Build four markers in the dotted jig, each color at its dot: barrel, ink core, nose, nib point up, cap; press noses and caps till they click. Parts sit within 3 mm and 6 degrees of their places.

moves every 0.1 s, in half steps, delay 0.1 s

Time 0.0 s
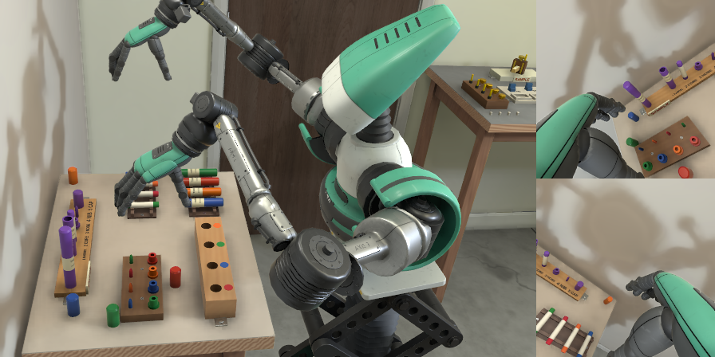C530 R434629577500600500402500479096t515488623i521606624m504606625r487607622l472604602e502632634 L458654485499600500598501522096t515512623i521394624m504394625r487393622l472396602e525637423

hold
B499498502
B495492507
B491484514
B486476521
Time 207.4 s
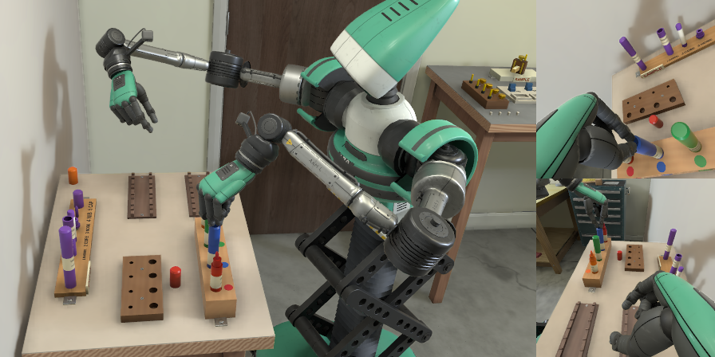C530 R439661581557582497495500400021t515522624i515572626m507543574r490540566l478539560e478649646 L486668493499600500589501546000t515461624i517449626m507456568r490459560l479460555e576649462

L498462500498508502500t501499499i500501499m500501501r500500501l500500501
L494458501498516500500t501510500i498488501m500501504r500501503l501501503
L486452500496526500500t501516500i498478501m500500506r500502504
L478444498496532502500t500515500i498479500m500500505l500501504
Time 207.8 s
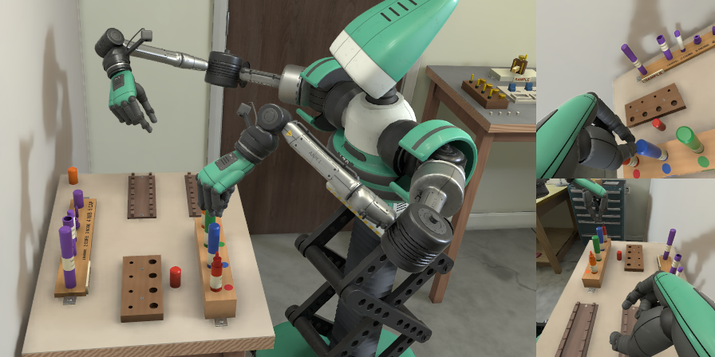C530 R438661581557582497495500400021t515522624i515572626m507543574r490540566l478539560e478648646 L485661493499600500591501541000t515463624i517449626m507457569r490459561l478460556e575647463

L469442495494536503500r500500502l500500502
L463442496494538503500r500500502l500500502e479474512
L455464495494538503500t500502500
L449492494496538502500r500500501
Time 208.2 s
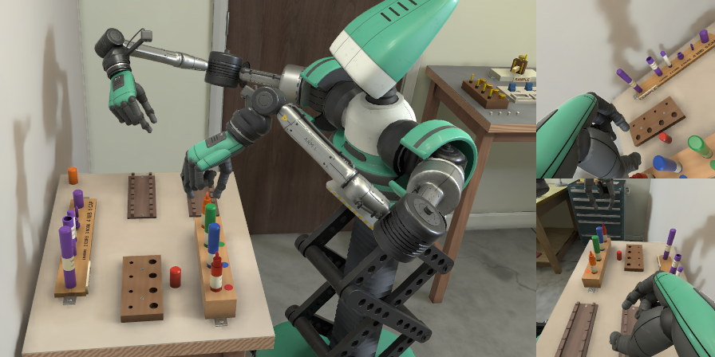C530 R438661580557582497495500400021t515522624i515572626m507543574r490540566l478539560e478648646 L478648492497600496599503515020t515477624i515428626m507457574r490460565l479461559e570641465

L455530495496538502500
L469556495494538503500
L482570498494538503500
L490572497494540503500
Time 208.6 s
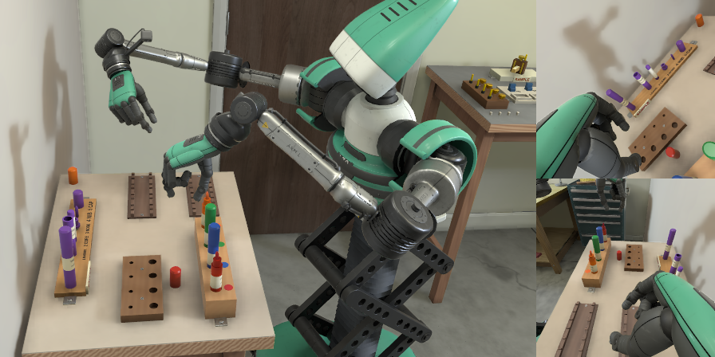C530 R438661581557582497495500400021t515522624i515572626m507543574r490540566l478539560e478649646 L470653491496600494600504491021t515478624i515428626m507457574r490460566l479461560e567645466

L492574499496540504500
L494574499494538505500
L496574500494538503500
L498572500494538503500
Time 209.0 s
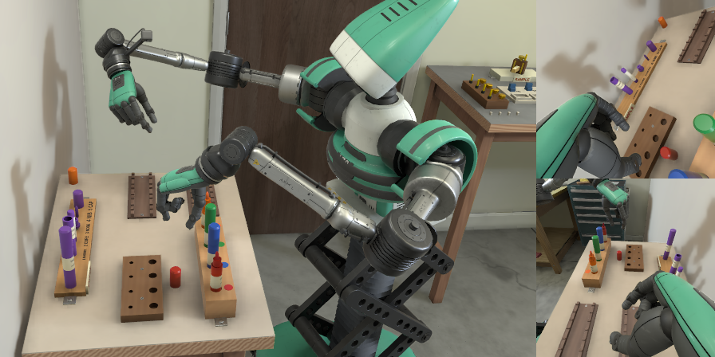C530 R438661580557582497495500400021t515522624i515572626m507543574r490540566l478539560e478649646 L468670490491599491592505461021t515478624i515428626m507457574r490460566l479461560e569656465

L498574500496540502500e504530502
L500572500496538502500
L500564500496534500500
L500556500496530500500
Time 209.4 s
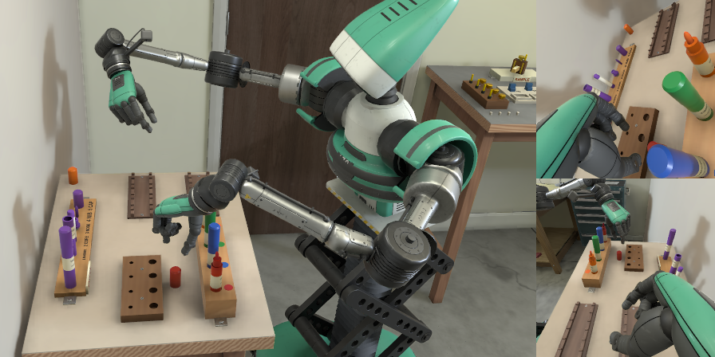C530 R438661581557582497495500400021t515522624i515572626m507543574r490540566l478539560e478648646 L467685490487599491578504437021t515478624i515428626m507457574r490460566l479461560e570662466

L500542500496522502500
L500530500498516502500
L502514502
hold
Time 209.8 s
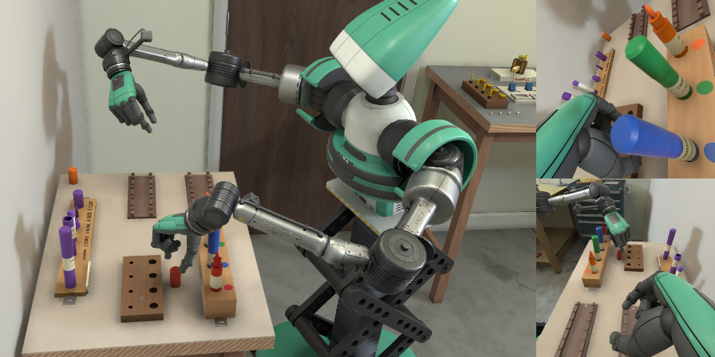C530 R438661580557582497495500400021t515522624i515572626m507543574r490540566l478539560e478648646 L467693490485598491569503427021t515478624i515428626m507457574r490460566l479461560e569665467

hold
hold
L500512498498500500500
L500526498t500498500i500503500
L502530498i500503499
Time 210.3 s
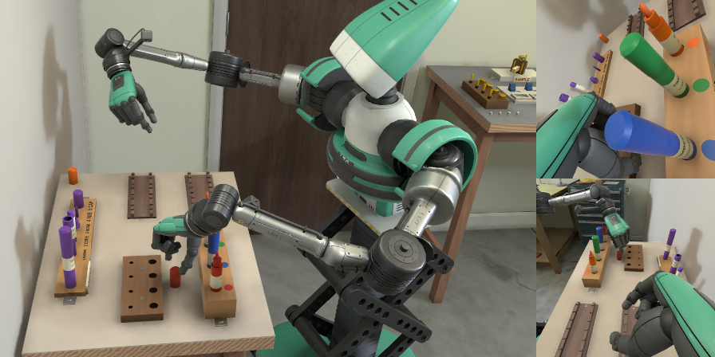C530 R438661581557582497495500400021t515522624i515572626m507543574r490540566l478539560e478648646 L467695490485598490568503426021t515478624i515428626m507457574r490460566l479461560e569666467

L502520500t501493499i501507498m500500499r500499499l500500498
L500510500t500497500i500502500m500500501r500499500l501500500
Lt500498500i500502500m499500500
Lt499501501i499498501m500500501r500500501l500500501
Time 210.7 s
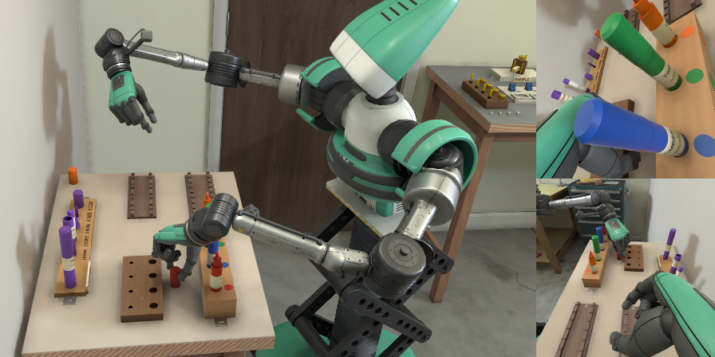C530 R438661580557582497495500400021t515522624i515572626m507543574r490540566l478539560e478648646 L467699490485598490568503426014t515473624i516433624m507457573r490460565l479461559e570667467

Lt500499500i500501500
Lt500494499i500506499m500500498r500500498l500500498
Lt500496500i500504500m499500500r499500500l501500500
Lt500496500i500503500m500500501r500500501l501500500
Lt501500500i500499500m500500501r500500501l500500501
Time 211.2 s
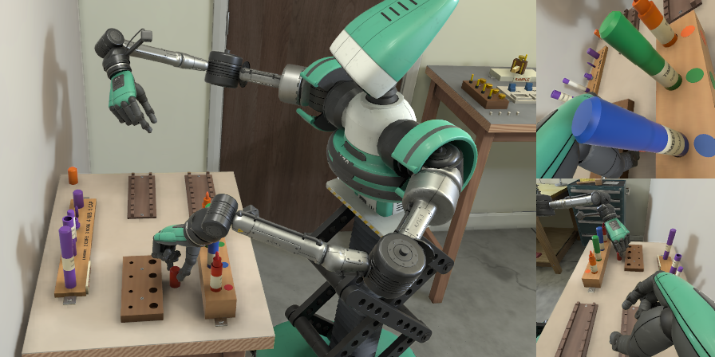C530 R438661580557582497495500400021t515522624i515572626m507543574r490540566l478539560e478648646 L467699490485598490568503426010t515471624i515435625m506457573r490460565l479461559e570667467

Lt501496499i501504499m500500499r500500499l500500499
Lt501492497i501509497m500500497r500500497l500500497
Lt500491497i501510497m500500497
Lt500490498m500500497r500500497l501500497
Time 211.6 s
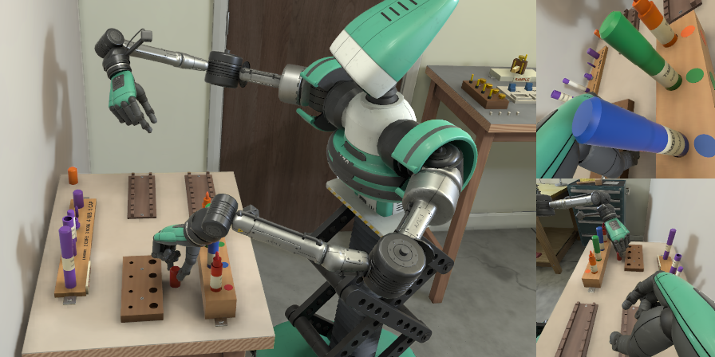C530 R438661580557582497495500400021t515522624i515572626m507543574r490540566l478539560e478648646 L467699490485598490568503426009t516470624i516436625m506457573r490460565l479461558e570667467

L500494500m500500497r500500497
L500490500m500500497l501499498
L500478500m500500497r500500497l500500498
L502470500i501509498m500500497l500500498
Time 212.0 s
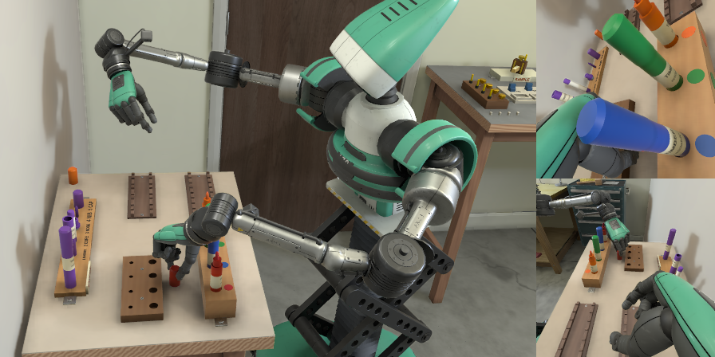C530 R438661580557582497495500400021t515522624i515572626m507543574r490540566l478539560e478648646 L467698490485598490568503426008t515469624i516437624m506457569r490460561l479461555e570667467

L502454500
L504444500m500500497r500499497l500499498e495472494
L510428495
L519420488
